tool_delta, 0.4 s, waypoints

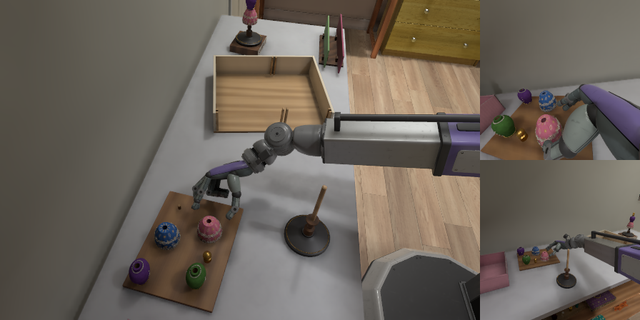R -41 667 438, -24 61 -75, -95 0 30, 68, tips 15 6 122, 23 89 123, 6 89 123, -9 31 79, -18 32 70. Camera 730, 3 75 67, 100 -4 0

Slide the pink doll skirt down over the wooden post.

R497500538500500500483t500510500i500492500m500490500r500500499l500500500
